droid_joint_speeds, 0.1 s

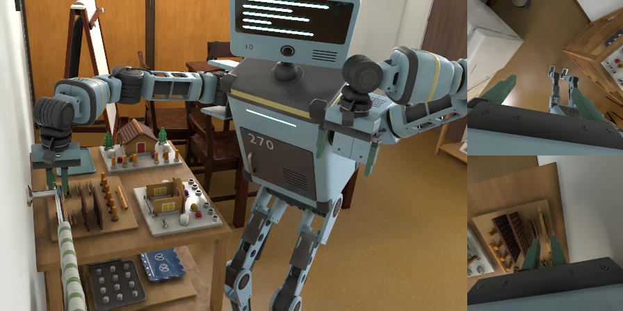R joints 124 29 -99 50 97 -89 -39, 669 -307 113, 4 -2 -100, 86 -50 4, 21. L joints 22 126 34 126 -44 89 -132, 316 295 289, 0 0 -100, 0 -100 0, 110. Torso joints 419. Base. Camera 1252 622 740, -75 -51 -43, -59 80 8

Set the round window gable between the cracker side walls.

[-0.04, 0.01, 0.00, 0.01, -0.02, 0.04, 0.00, 0.81, 0.00, 0.00, 0.00, 0.00, 0.00, 0.00, 0.00, 0.00, 0.000, 0.000, 0.000, 0.00]
